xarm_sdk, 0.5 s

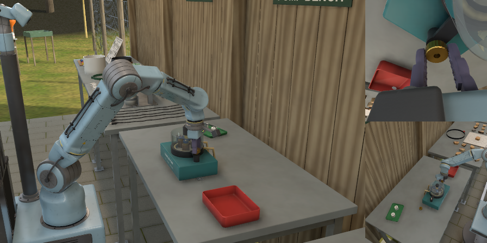R 551 -4 113, 0 -1 -100, 66 75 0, 28. Base. Camera 91 -1230 671, 30 90 -32, 95 -32 -1
arm.set_servo_cartesian([550.8, -3.7, 113.1, -179.9, 0.4, 138.4])
arm.set_gripper_position(334)
base.move(0.0, 0.0, 0.0)

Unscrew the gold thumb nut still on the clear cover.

arm.set_servo_cartesian([551.1, -4.7, 112.1, -179.5, 0.1, 143.9])
arm.set_gripper_position(511)
